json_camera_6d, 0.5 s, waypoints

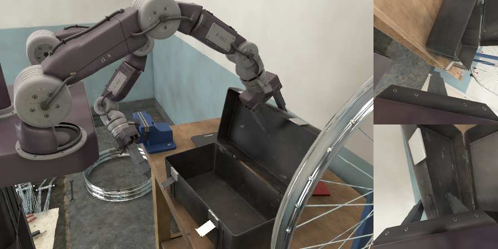R 265 -16 985, 48 65 59, -74 66 -12, 67. L -139 150 1073, 54 81 -22, 42 -49 -76, 0. Camera 729, 0 -88 -47
{"right": {"position": [0.265, -0.016, 0.985], "rotation": [0.470, 0.383, -0.795, -0.741, 0.660, -0.120], "gripper": 0.067}, "left": {"position": [-0.139, 0.150, 1.073], "rotation": [0.728, -0.317, 0.608, 0.424, -0.488, -0.763], "gripper": 0.000}}

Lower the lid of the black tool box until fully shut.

{"right": {"position": [0.199, -0.016, 0.943], "rotation": [0.482, 0.374, -0.793, -0.740, 0.658, -0.139], "gripper": 0.061}, "left": {"position": [-0.139, 0.150, 1.073], "rotation": [0.728, -0.317, 0.607, 0.423, -0.489, -0.763], "gripper": 0.000}}
